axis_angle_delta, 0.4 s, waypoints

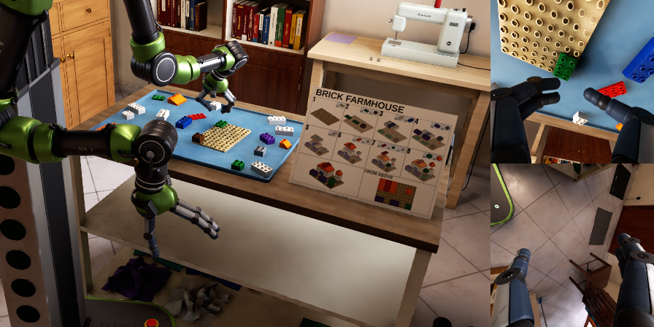R 307 -227 122, 52 -2 -86, 86 -3 52, 126, tips 0 -75 146, 12 74 147, -12 74 147. L 297 609 60, 8 16 -98, -99 9 -7, 31, tips 0 24 129, 12 -24 130, -12 -24 131. Base. Camera 440 -1108 817, -1 87 -49, 100 5 7

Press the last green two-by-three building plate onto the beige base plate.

right position: 0.0 0.0 0.0; index: 0.0 0.0 0.0; middle: 0.0 0.0 0.0
left position: -4.5 3.3 1.2; rotation: 0.11 -0.31 0.95 48.9; gripper: 3.1; thumb: 0.0 0.0 0.0; index: 0.0 0.0 0.0; middle: 0.0 0.0 0.0
base: 0.0 0.0 0.0
